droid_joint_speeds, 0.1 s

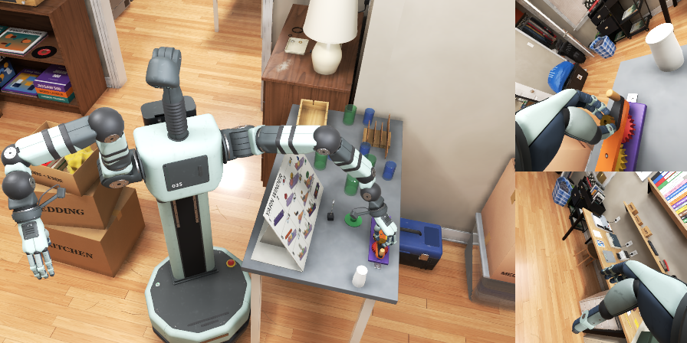R joints 157 -8 -81 108 -76 -27 -11, 382 -411 406, 0 0 -100, 100 0 0, 81, tips 13 -10 103, 18 89 104, 3 90 105, -11 90 102. L joints 124 40 -45 85 -33 5 -17, 419 615 68, -1 1 -100, -91 -42 0, 17, tips 14 -25 104, 20 -53 104, 5 -56 104, -8 -34 49. Torso joints 755. Base. Camera 1174 -143 1382, -66 25 -71, 33 94 1

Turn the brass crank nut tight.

[-0.01, 0.00, 0.01, -0.01, 0.00, 0.00, 0.01, 0.00, 0.000, 0.000, 0.000, 0.000, 0.000, 0.000, 0.000, 0.000, 0.000, 0.000, 0.000, 0.000, -0.47, 0.62, 0.18, -1.28, -1.15, -1.03, -0.94, 0.98, -0.016, -0.011, -0.004, 0.000, 0.000, 0.000, 0.000, 0.000, 0.000, 0.000, -0.010, -0.016, 0.000, 0.000, 0.000, 0.00]
